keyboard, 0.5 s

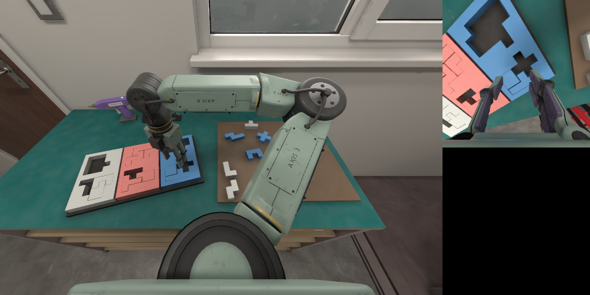R -166 422 306, -1 100 0, 94 1 -35, 51. Base. Head 0 50. Camera 517, 0 77 64, 100 0 0

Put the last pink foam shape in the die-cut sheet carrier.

> d138 w5 e18
